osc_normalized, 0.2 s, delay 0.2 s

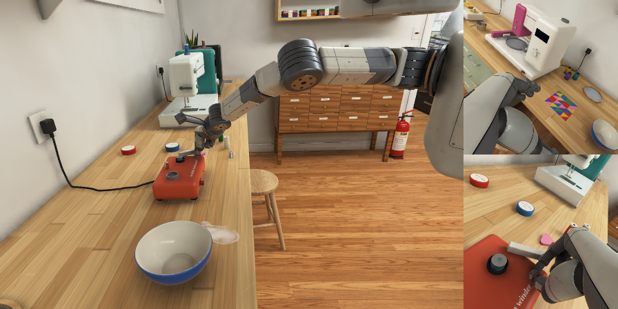R 318 -679 71, 12 -28 -95, -51 -84 18, 0, tips 20 42 121, 16 58 124, 6 43 72, -10 40 64, -21 39 58. L 445 82 376, 21 -79 -57, -97 -26 1, 96, tips 15 12 123, 21 -106 124, 4 -106 125, -13 -107 122, -28 -104 102. Camera 788 16 445, -61 -68 -42, -73 68 -4

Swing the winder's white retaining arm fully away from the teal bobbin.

[-0.009, -0.012, 0.001, 0.000, 0.000, 0.000, 0.60, -0.008, -0.027, 0.005, 0.004, -0.013, -0.008, 0.000, 0.000, 0.000, 0.000, 0.000, 0.000, 0.000, 0.000, 0.000, 0.000, 0.000, 0.000, 0.000, 0.000, 0.000, -1.00, 0.000, 0.000, 0.000, 0.000, 0.000, 0.000, 0.000, 0.000, 0.000, 0.000, 0.000, 0.000, 0.000, 0.000, 0.000]
